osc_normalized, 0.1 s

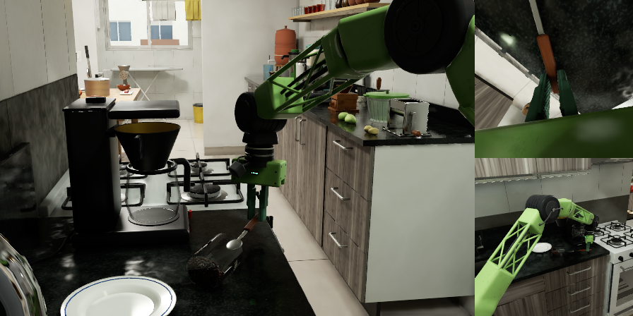R 990 -236 33, -3 8 -100, 94 34 0, 15. Base. Camera 323 553 428, 66 -72 -24, -74 -68 0

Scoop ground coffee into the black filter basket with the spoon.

[-0.027, 0.066, -0.016, -0.019, 0.002, -0.001, 1.00, 0.000, 0.000, 0.000]
